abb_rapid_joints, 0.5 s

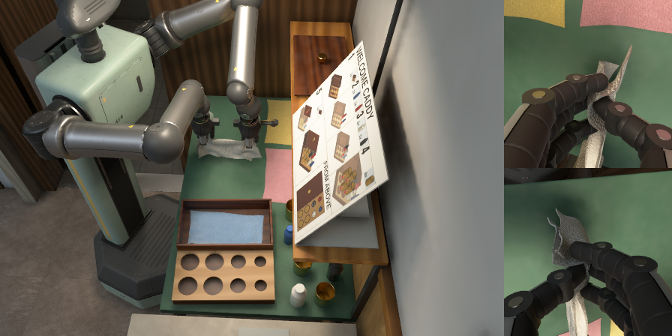R joints 104 -4 -102 115 -53 6 97, 283 172 923, -15 30 -94, -37 87 33, 0, tips 0 -11 143, 23 -6 142, 0 7 148, -23 -2 144. L joints 123 23 -135 118 -69 20 -74, 430 234 920, -13 29 -95, 38 -87 -32, 0, tips 0 14 143, 23 8 143, 0 -4 148, -23 7 143. Torso joints 703. Base. Camera 908 -696 2065, -28 55 -78, 89 45 0
T_ROB_R: MoveAbsJ [104.2,-3.7,-101.8,114.7,-53.1,6.3,97.2], vmax, fine, tool0;
T_ROB_R: g_MoveTo 0.0;
T_ROB_R: Set_thumb [0.0,-10.8,143.3];
T_ROB_R: Set_index [23.0,-6.3,142.1];
T_ROB_R: Set_middle [0.0,6.8,147.8];
T_ROB_R: Set_ring [-23.0,-1.9,144.3];
T_ROB_L: MoveAbsJ [123.4,23.1,-134.7,117.8,-68.6,20.4,-74.1], vmax, fine, tool0;
T_ROB_L: g_MoveTo 0.0;
T_ROB_L: Set_thumb [0.0,13.7,143.4];
T_ROB_L: Set_index [23.0,7.6,142.8];
T_ROB_L: Set_middle [0.0,-3.8,148.1];
T_ROB_L: Set_ring [-23.0,6.7,142.9];
Set_torso [702.8];
Set_base [0.0,0.0,0.0];

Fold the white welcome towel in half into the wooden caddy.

T_ROB_R: MoveAbsJ [103.9,-4.3,-105.1,114.8,-54.7,5.0,96.8], vmax, fine, tool0;
T_ROB_R: Set_thumb [0.0,1.8,137.3];
T_ROB_R: Set_index [23.0,-6.1,142.5];
T_ROB_R: Set_middle [0.0,-6.5,142.3];
T_ROB_R: Set_ring [-23.0,-4.9,142.8];
T_ROB_L: MoveAbsJ [117.9,24.7,-131.0,116.1,-67.7,15.4,-73.5], vmax, fine, tool0;
T_ROB_L: Set_thumb [0.0,2.3,138.1];
T_ROB_L: Set_index [23.0,8.5,142.8];
T_ROB_L: Set_middle [0.0,8.5,142.4];
T_ROB_L: Set_ring [-23.0,7.2,142.9];
Set_torso [704.2];
